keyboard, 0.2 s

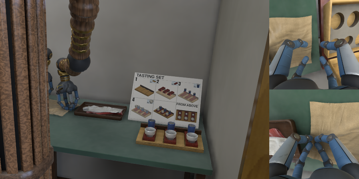R -383 601 1537, 13 99 -2, -54 9 84, 16, tips 0 -20 178, 16 -1 175, 1 15 175, -20 0 178. L -595 544 1585, -21 97 6, -86 -16 -49, 67, tips 0 43 179, 43 0 179, 0 -43 179, -44 0 179. Base. Camera 617, 2 28 96, 100 -6 0

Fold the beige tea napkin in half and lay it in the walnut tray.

R> z8 L> a1 f6 s1 x1
